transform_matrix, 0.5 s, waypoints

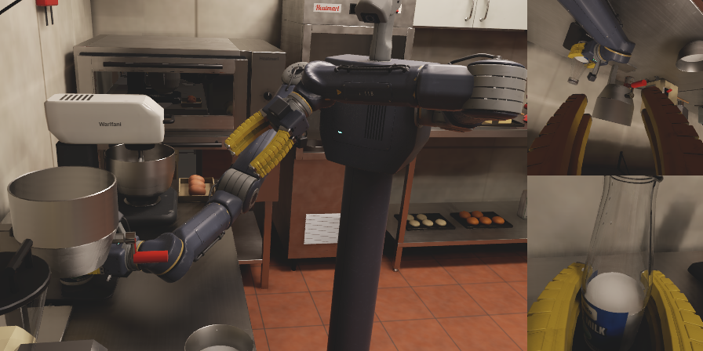R 840 -353 86, 39 -92 -7, -92 -39 0, 65. L 604 -54 302, 67 -37 -64, 22 93 -31, 65. Camera 1408 526 620, -79 -52 -33, -56 83 4
right matrix: 0.031 -0.920 0.390 0.840 -0.065 -0.391 -0.918 -0.353 0.997 0.003 -0.072 0.086; gripper: 0.065
left matrix: -0.709 0.216 0.671 0.604 -0.067 0.927 -0.369 -0.054 -0.702 -0.306 -0.643 0.302; gripper: 0.065

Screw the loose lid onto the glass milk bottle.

right matrix: 0.031 -0.920 0.390 0.840 -0.066 -0.391 -0.918 -0.353 0.997 0.003 -0.073 0.085; gripper: 0.087
left matrix: -0.709 0.216 0.671 0.604 -0.067 0.927 -0.369 -0.053 -0.702 -0.306 -0.643 0.302; gripper: 0.064
